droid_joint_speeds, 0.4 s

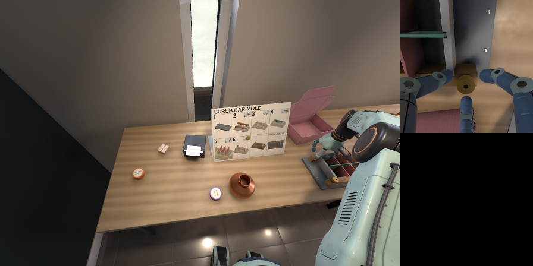R joints 31 58 58 4 58 -108, 549 -341 74, 0 0 -100, 25 97 0, 43, tips 0 -29 147, 26 15 147, -26 15 147. Torso joints 280. Base. Head 8 50. Camera 49 221 746, 64 9 -77, 14 -99 0

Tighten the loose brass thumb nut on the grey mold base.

[0.00, 0.00, 0.00, 0.00, -0.01, -2.01, 0.86, 0.000, 0.036, 0.000, -0.028, -0.016, 0.000, 0.027, -0.015, 0.000, 0.000, 0.000, 0.000, 0.000, 0.00, 0.00]
